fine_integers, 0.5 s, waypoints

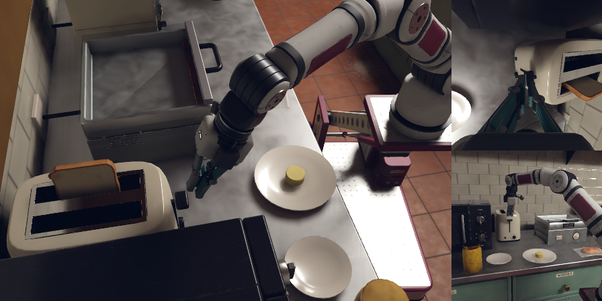R 620 -609 231, 8 -43 -90, 12 -89 43, 4. Camera 1100 -551 881, -65 0 -76, 0 100 -1
62020,-60882,23134,26882,1811,665,446

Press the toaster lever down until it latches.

62401,-63638,23191,26453,2127,740,723
